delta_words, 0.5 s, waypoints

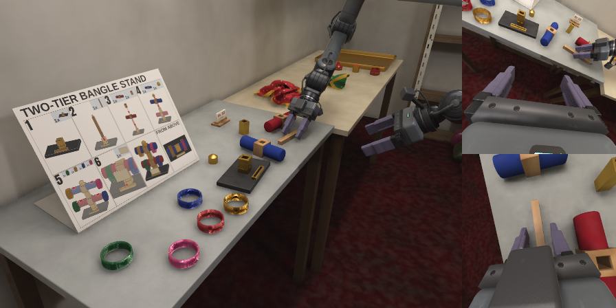R 219 513 1121, -45 74 -50, -75 0 66, 46. L 367 394 827, -72 58 39, 37 -15 92, 94. Base. Camera 532, 0 47 88, 100 -1 0

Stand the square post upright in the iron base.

R right 0 close 46
